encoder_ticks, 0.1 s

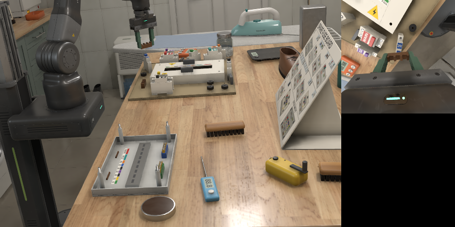R joints -64 32 90 0 57 116, 321 394 992, 0 1 -100, -79 -61 -1, 53. Torso joints 481. Base. Camera 652 -1546 1460, -12 92 -38, 99 9 -10
1317,2415,3073,2051,2698,3372,53,481,0,0,2048

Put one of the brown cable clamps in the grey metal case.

1357,2363,3151,2046,2675,3295,43,481,0,0,2048
